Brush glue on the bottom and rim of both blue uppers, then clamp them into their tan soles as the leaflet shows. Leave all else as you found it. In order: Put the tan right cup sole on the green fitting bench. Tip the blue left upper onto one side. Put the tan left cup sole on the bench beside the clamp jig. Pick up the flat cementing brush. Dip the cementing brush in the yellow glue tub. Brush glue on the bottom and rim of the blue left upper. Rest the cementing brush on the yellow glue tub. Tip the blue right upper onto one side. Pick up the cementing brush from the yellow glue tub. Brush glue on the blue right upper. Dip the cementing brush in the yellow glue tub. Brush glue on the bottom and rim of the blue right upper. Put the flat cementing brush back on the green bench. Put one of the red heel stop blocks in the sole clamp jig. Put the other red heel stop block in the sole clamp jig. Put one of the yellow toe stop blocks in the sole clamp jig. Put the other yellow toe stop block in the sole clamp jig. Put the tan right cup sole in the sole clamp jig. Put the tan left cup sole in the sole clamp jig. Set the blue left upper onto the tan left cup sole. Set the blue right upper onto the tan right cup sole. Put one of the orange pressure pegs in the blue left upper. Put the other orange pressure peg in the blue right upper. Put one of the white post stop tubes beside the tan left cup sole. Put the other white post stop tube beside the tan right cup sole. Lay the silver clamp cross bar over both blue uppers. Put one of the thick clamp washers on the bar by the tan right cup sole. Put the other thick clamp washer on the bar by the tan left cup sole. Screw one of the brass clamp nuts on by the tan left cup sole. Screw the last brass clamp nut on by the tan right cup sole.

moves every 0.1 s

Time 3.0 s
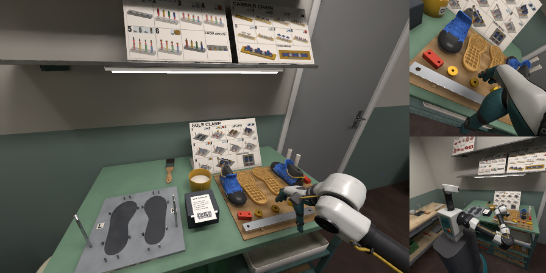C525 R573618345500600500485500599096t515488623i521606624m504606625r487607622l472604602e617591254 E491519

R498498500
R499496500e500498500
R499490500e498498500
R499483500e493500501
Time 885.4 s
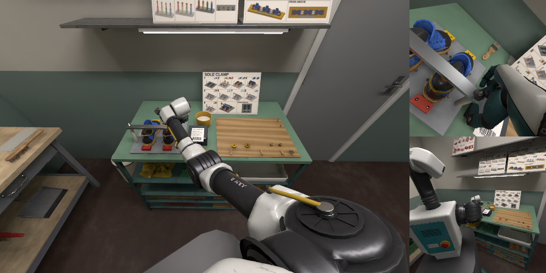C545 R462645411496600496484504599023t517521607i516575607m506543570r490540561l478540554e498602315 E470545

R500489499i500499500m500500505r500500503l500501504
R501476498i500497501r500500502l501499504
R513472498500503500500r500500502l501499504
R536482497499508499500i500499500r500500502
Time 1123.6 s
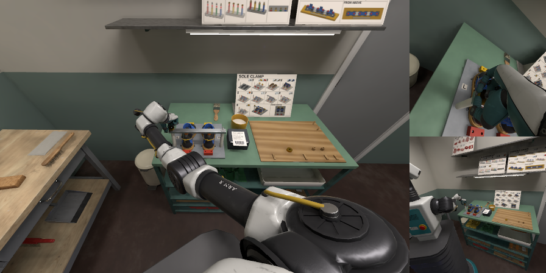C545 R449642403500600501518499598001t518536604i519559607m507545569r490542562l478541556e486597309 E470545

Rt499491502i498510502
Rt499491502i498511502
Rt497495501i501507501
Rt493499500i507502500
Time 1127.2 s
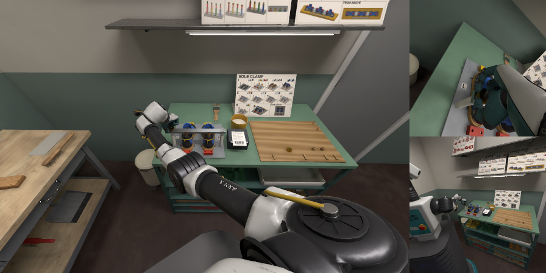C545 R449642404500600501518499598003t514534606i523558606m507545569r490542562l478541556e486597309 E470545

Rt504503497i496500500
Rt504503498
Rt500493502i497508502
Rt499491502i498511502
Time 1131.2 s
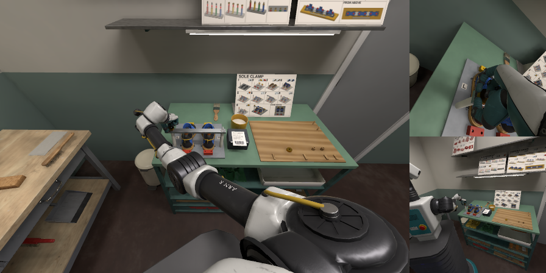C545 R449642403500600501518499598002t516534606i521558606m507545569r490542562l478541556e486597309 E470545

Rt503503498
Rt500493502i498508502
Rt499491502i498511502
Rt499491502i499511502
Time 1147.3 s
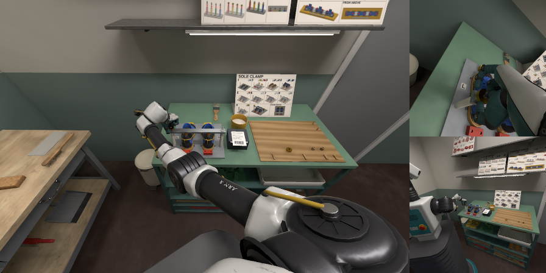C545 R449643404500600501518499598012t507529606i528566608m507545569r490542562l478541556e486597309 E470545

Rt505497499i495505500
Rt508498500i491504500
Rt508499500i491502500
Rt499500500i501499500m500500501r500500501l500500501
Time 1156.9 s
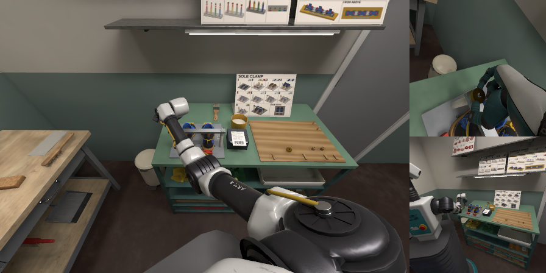C545 R452642404499600500441499581014t517526607i519566609m507545563r490543556l478542551e497605312 E470545

R500498498500503500500
R500498498500503500500
R500498498500504500500
hold
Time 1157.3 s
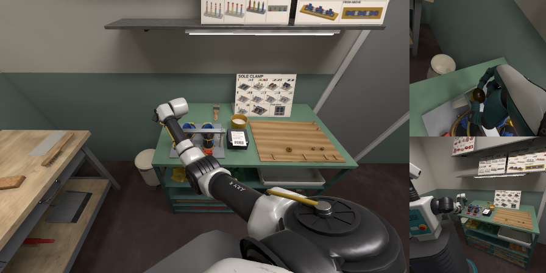C545 R452642404499600500444499583014t517526607i519566609m507545563r490543556l478542551e497605312 E470545

R500498498500503500500
R500498498500500500500
hold
hold
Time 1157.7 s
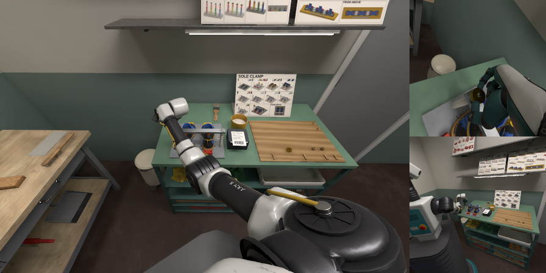C545 R452642404499600500443499582014t517526607i519566609m507545563r490543556l478542551e497605312 E470545

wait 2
Rt506514495i502484492
Rt502506498i500493497
Rt500499500i500501500
Rt499497501i499503500
Rt500495500i500505500
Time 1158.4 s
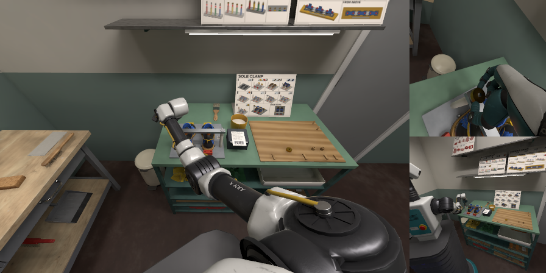C545 R452642404499600500444499583017t517524607i519569609m507545563r490543556l478542551e497605312 E470545

Rt499490500i498511499m500499504r500499504l500498502
Rt499493499i498509498m500498507l500499503
Rt500497499i498504498m500499509r500498507l501498506
R499497499i499500499
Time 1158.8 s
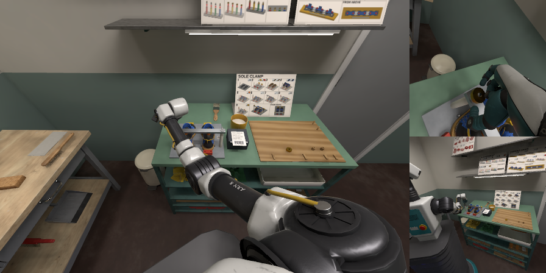C545 R452642404499600500444499583028t516517607i517577607m507543571r490541562l479540556e497605312 E470545

Rm500501504r500501503l500500503
R500496498r500500502l500500502
R502486498i500499500m500500502r500500502l500500502
R506474499500501499500r500499502
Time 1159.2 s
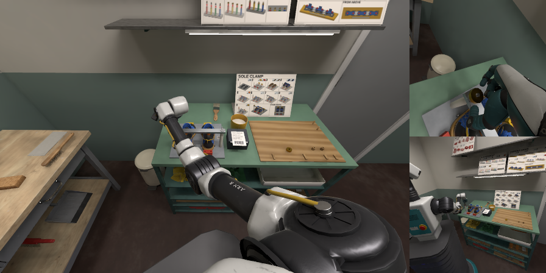C545 R452638404499600500444499583027t516518606i516576607m507544574r490541565l479540559e497605312 E470545

R524474501498504497500
R547486501495508495500
R562497500493510493500
R566500499493511493500
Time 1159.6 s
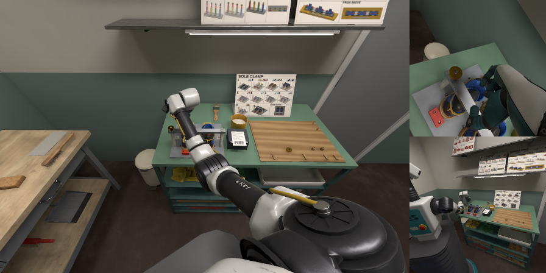C545 R473634405506600493454509588027t516518606i516576607m507543574r490541566l479540559e504606315 E470545

R565501497493511493500
R565501496494511493500
R565502495494512494500
R565503496495512494500
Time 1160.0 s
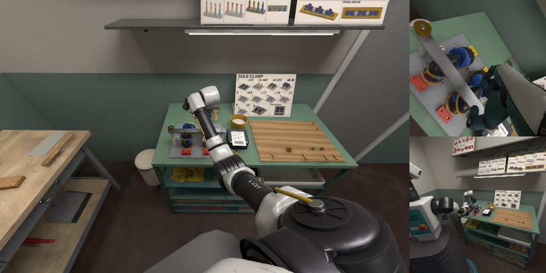C545 R500635403513598483471520594027t516518606i516576607m507543574r490541566l479540559e518610317 E470545

R565505496496513494500
R566506497497513495500
R566508497499513496500
R566509499500513497500
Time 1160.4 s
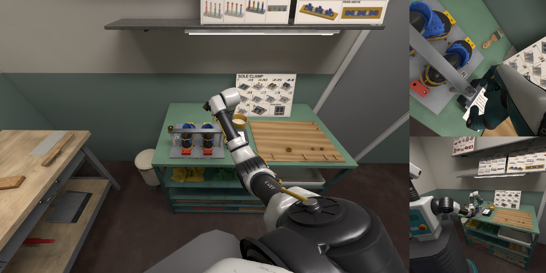C545 R528639402515596477490525596027t516518606i516576607m507543574r490541566l479540559e537613317 E470545

R565511499502514498500
R564512500503514498500
R565514500504514499500
R564514501505514500500
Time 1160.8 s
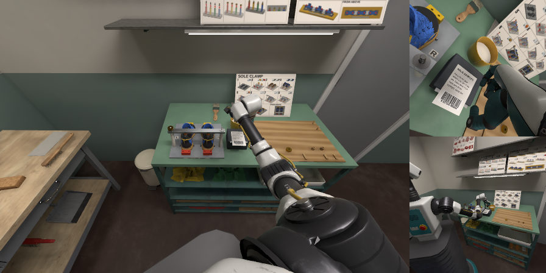C545 R555645403512597478510520597027t516518606i516576607m507543574r490541566l479540559e557612313 E470545

R564515500506515501500
R564515498507516502500
R565515495508517503500
R565514492508517502500
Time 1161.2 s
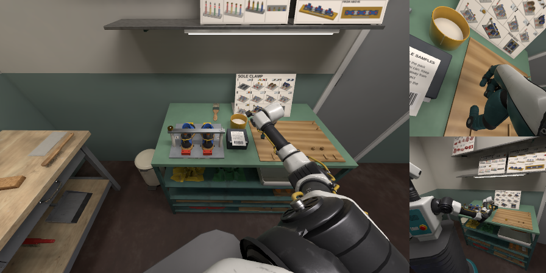C545 R581652402505599486532512594027t516518606i516576607m507543574r490541566l479540559e576606306 E470545

R564512489507517502500
R565511486507517501500
R563508483507517501500
R561506482507517500500
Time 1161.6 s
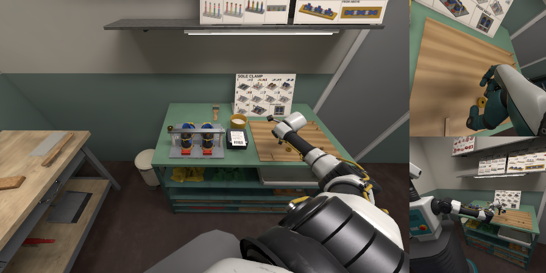C545 R608657397500600495554504584027t516518606i516576607m507543574r490541566l479540559e591597298 E470545

R552502484506515500500
R539499487504511500500
R521497491502506500500
R507497496501503499500
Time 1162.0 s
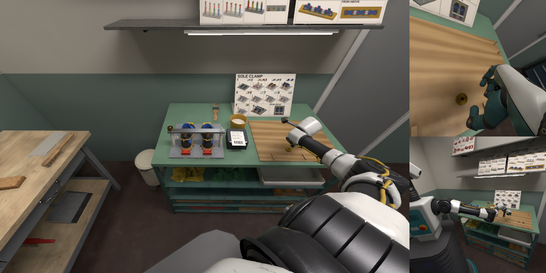C545 R622658394500600500565500576027t516518606i516576607m507543574r490541566l479540559e598589295 E470545

hold
hold
hold
R499498498
R499499498
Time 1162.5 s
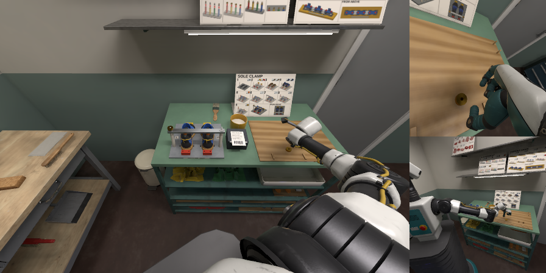C545 R622658394500600500566500575027t516518606i516576607m507543574r490541566l479540559e598589295 E470545

R499509500
R499522501500499500500
R497531502
R497532502500499500500
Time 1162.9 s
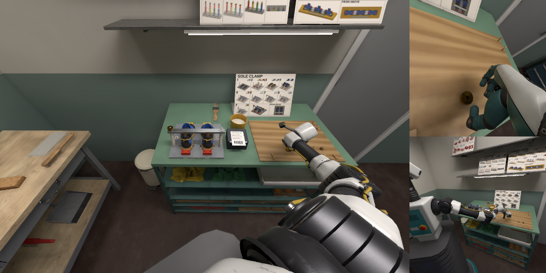C545 R622668395500600500565500576027t516518606i516576607m507543574r490541566l479540559e591598297 E470545

R497529501
R498525500
R499515499
hold
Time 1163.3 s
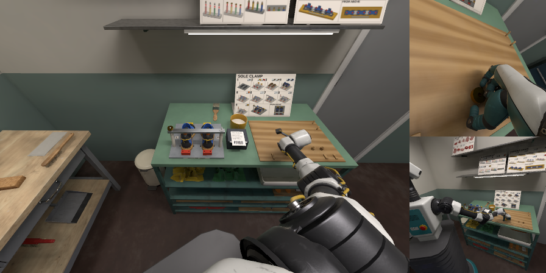C545 R622678395500600500565501576027t516518606i516576607m507543574r490541566l479540559e581606301 E470545

hold
hold
R499497498
hold
R498496498
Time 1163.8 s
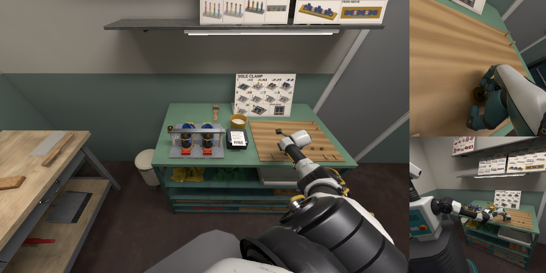C545 R622678395500600500565500576027t516518606i516576607m507543574r490541566l479540559e581606302 E470545

hold
R498497498
hold
hold
Rt500505500i500495500
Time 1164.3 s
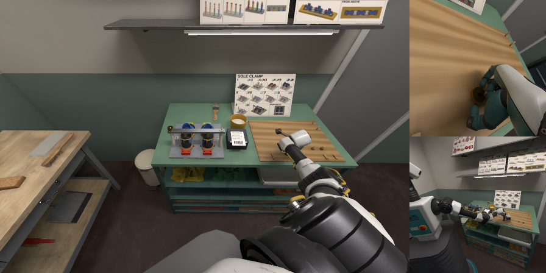C545 R622677395500600500565500576027t516518606i516576607m507543574r490541566l479540559e582606301 E470545

hold
Ri500495500
Ri500495500
Ri500495500
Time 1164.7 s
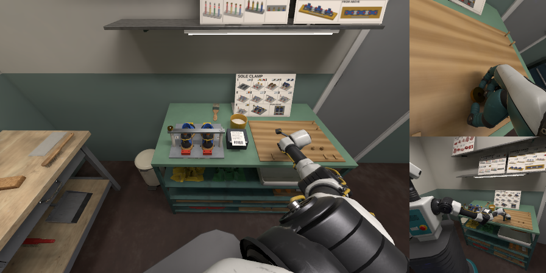C545 R622677395500600500565500576018t516523606i517569607m507543574r490541566l479540559e582606301 E470545

Rt500501500i500495500
Rt500496500i501495500
Rt501500500i500499500
Rt500504499i500498499m500500499r500500499l500500499
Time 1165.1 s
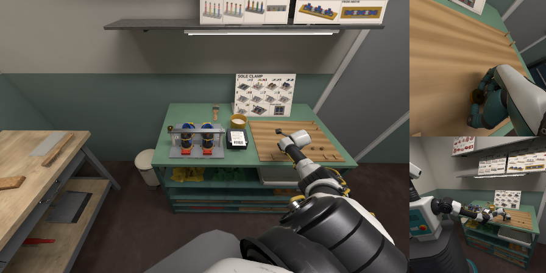C545 R622677395500600500565500576018t517521606i518565608m507543574r490541566l479540559e582606301 E470545

Rt501508498i501496497m500500497r500500497l500500497
Rt500508498i501494497l501500497
Rm500500497r500500497
Rt500507498i501492497m500500497r500500497l501501498
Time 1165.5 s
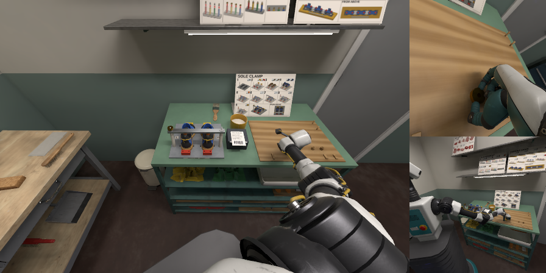C545 R622677395500600500565500576015t517525607i517566607m507544571r490541562l479540556e582606301 E470545

Rm500500497l500500498
Rt501507497m500500497r500500497l500500498
R499497498m500500497l500500498
R496487499500499500500m500500497r500501497l500501498
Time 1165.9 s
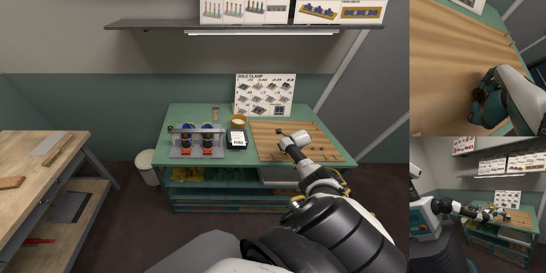C545 R622677395500600500565500576014t517525607i517566607m507544567r490541559l479540553e582606301 E470545

R492474500500497500500
R475468503499492500500m500500497l500501498
R456470505497486500500r499501498
R443471506497482500500
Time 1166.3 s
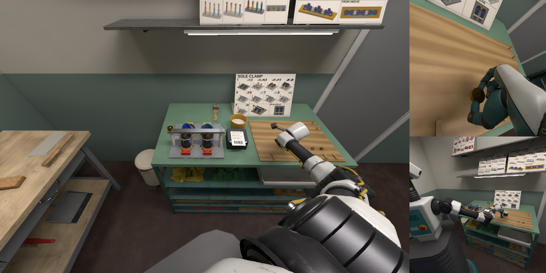C545 R609666397500600498553502585014t517526607i517566607m507544564r490542557l478541551e589601297 E470545

R441472505497480500500i501492497m500501499r499501499l500501499
R440472504498480500500
R441472504499480501500
R441471504500479501500
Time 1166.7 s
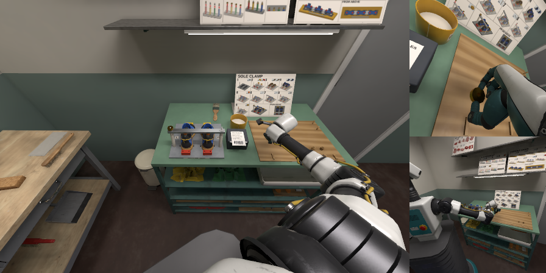C545 R585655399502600496527503596015t517526607i517566608m507545563r490542556l478542551e592598296 E470545

R441471504500480501500
R441471503500480501500
R442471503500480501500
R442471503500480501500
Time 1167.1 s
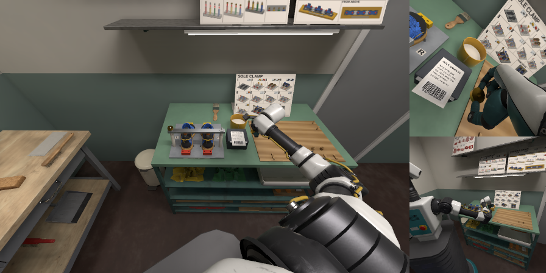C545 R561643400502600497498503600015t517526607i517566608m507545563r490542556l478542551e587601300 E470545

R441471503500480501500
R441472503501480501500
R441473503501480501500
R442473502501480501500
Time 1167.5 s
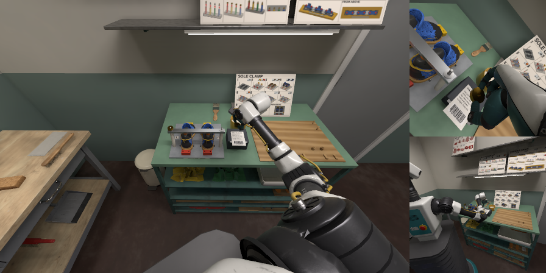C545 R537632402501600498469502595015t517526607i517566608m507545563r490542556l478542551e572609307 E470545

R445473502501481502500
R457482501501485502500
R470493500501489501500
R485500499501494501500
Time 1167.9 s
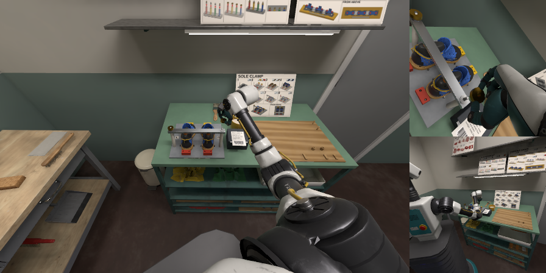C545 R521627402500600500451500587015t517526607i517566608m507545563r490542556l478542551e558611313 E470545

hold
hold
hold
hold
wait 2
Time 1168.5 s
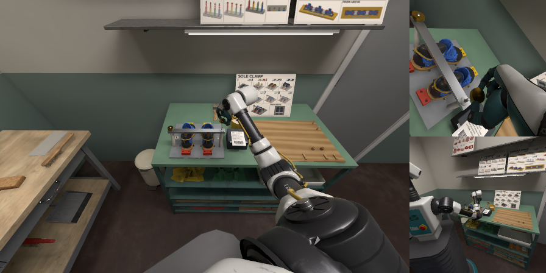C545 R521628402499600500450500587015t517526607i517566608m507545563r490542556l478542551e557612313 E470545

hold
R500499499
hold
hold
hold
